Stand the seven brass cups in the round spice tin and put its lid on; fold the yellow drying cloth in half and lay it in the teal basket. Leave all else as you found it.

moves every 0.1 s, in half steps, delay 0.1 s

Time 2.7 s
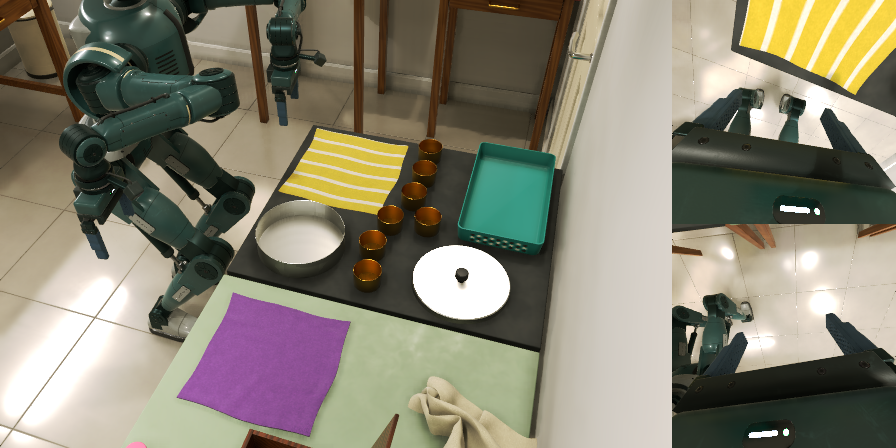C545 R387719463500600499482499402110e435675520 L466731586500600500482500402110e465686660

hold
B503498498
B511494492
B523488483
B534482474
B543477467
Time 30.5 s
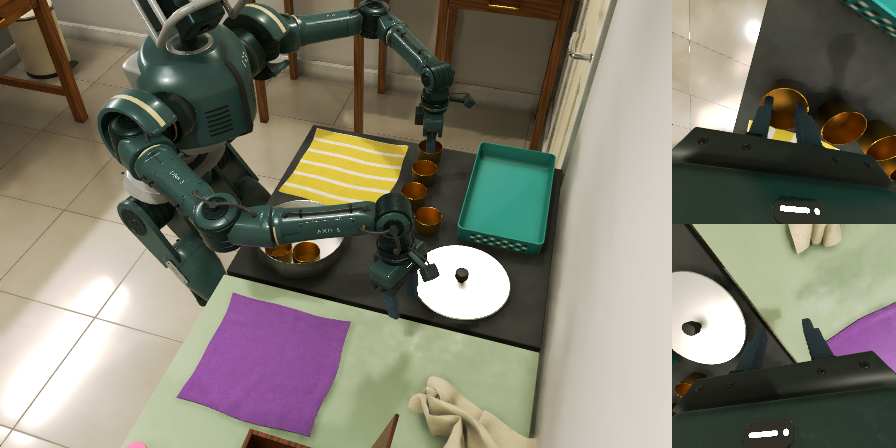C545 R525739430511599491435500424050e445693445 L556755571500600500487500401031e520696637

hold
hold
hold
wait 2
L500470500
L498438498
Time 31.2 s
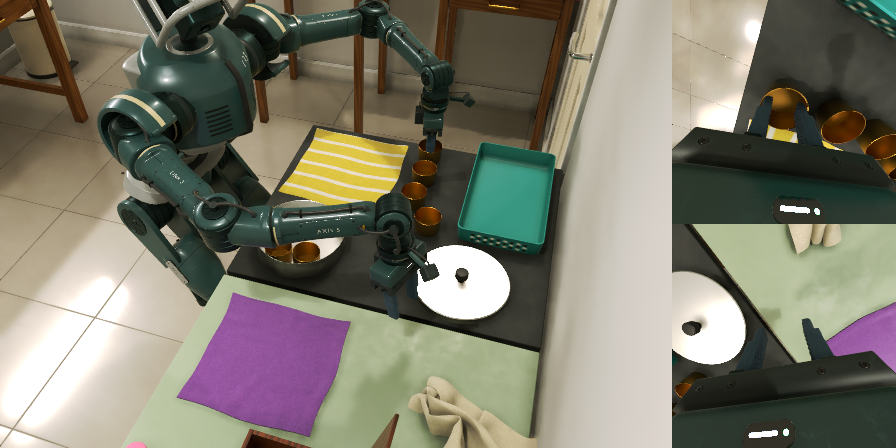C545 R525739430511599491435500424050e445693445 L556754571500600500487500401032e520696637

L487414485
L473418469
L455444446502500500500
L438474426e520486454
L429494415e521492444
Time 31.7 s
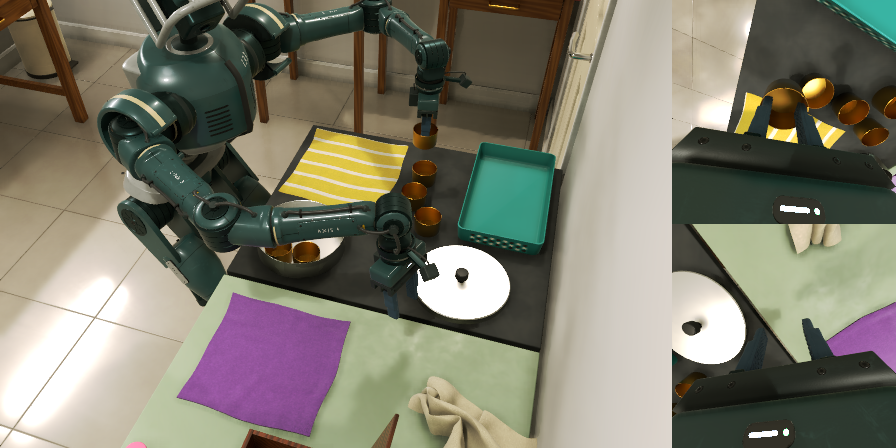C545 R525739430511599490435500424050e445693445 L549736563500600500487500401032e522691634

L427500415e520498437
L429504417e520502433
L429504415e516500427
L427504415e513500423
L427504415e509500416
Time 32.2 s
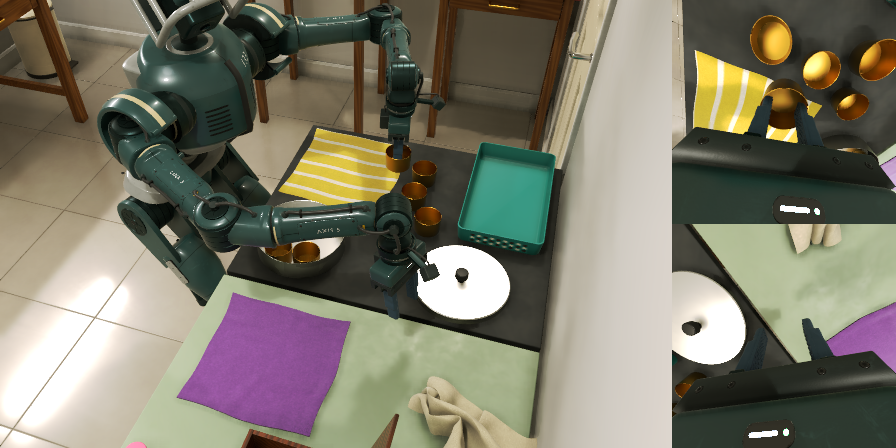C545 R525739430511599490435500424050e445693445 L531736541500600501487501401032e527690617

L429504415e504500412
L431504416e500500410
L429504417e492496411
L429502417e486500404
L429502415e480500406
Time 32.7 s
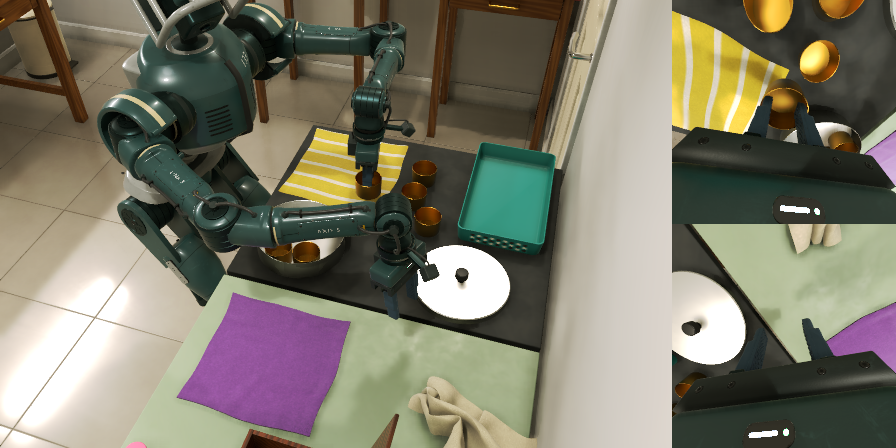C545 R525739430511599490435500424050e445693445 L512738519500600501487501401033e528690594

L427504415e474502407
L427504415e466500405
L431504420e462500410
L442502433e464498429
L458502450e470500447
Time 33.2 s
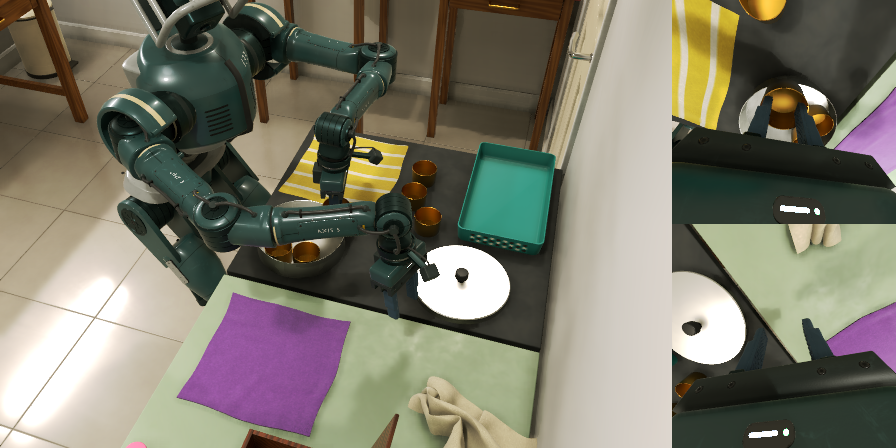C545 R525739430511599491435500424050e445693445 L494738497500600501487501401033e520690569

L478500472e483500470
L493500489e493498489
hold
L500500500
hold
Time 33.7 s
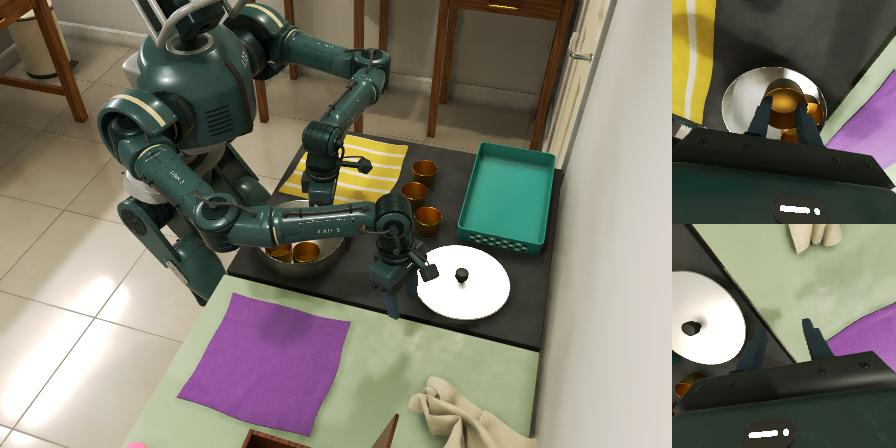C545 R525739430511599491435500424050e445693445 L490739492500600500487500401033e516690562

hold
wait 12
L498500504
L495500508
L497510508
L500520504
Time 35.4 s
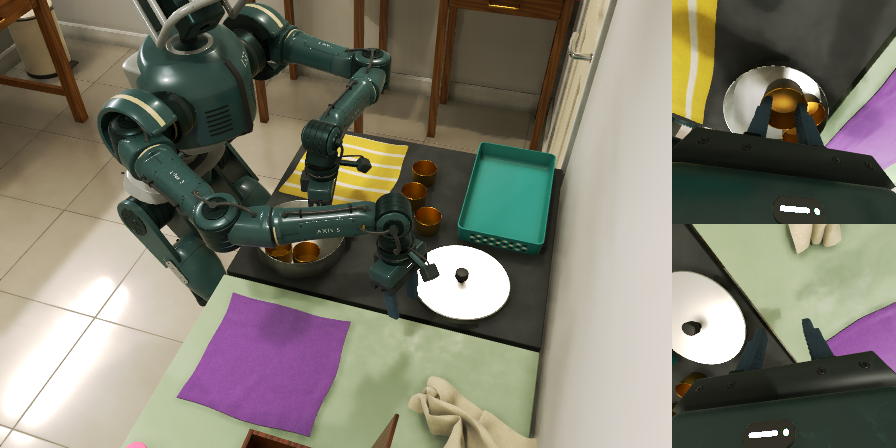C545 R525739430511599491435500424050e445693445 L489739493500600500487500401033e516690562

L502534498
L503540492
L503544486
L506542480
L505536484
